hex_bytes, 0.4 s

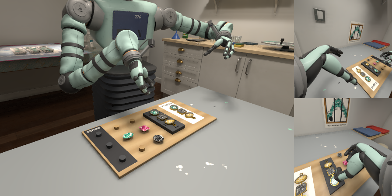R 24 203 512, 60 79 -14, -23 0 -97, 28, tips 13 11 91, 13 67 91, 5 37 62. L 278 111 705, -67 60 -43, -46 13 88, 81, tips 13 10 103, 18 -89 104, 3 -89 105. Camera 316, 1 40 91, 100 -4 0

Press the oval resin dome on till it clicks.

71477A60986280C776A41800800800800800800800800800800800801800800800000800800800800800800800800800
